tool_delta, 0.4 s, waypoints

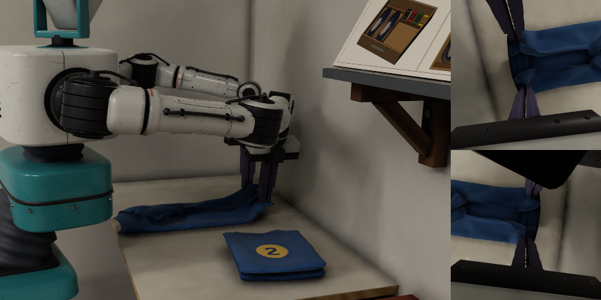R 109 425 1387, -8 97 24, 95 0 31, 3. L 68 426 1508, -1 100 0, -95 -1 -31, 4. Base. Camera 489, 0 21 98, 100 -2 0

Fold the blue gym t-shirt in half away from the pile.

R505488483500500500498 L499511482500500500497
